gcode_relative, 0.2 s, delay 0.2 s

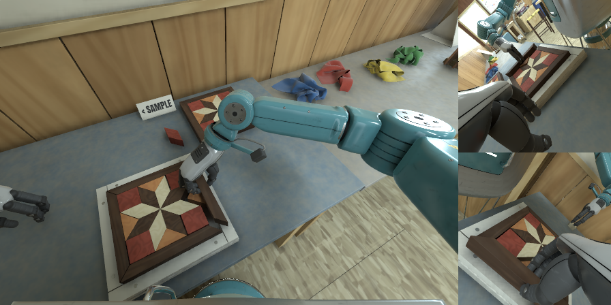R 377 67 71, 0 0 -100, -46 89 0, 19, tips 14 27 124, 21 61 125, 4 62 125. L 283 430 101, 0 0 -100, -34 94 0, 35, tips 15 -22 124, 21 -71 125, 4 -72 125. Base. Camera 142 0 517, 61 0 -80, 0 -100 0

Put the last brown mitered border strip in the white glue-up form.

T1 G91 G1 X-2.8 Y3.8 Z-0.4 A0.0 B0.0 C0.0 S4.1
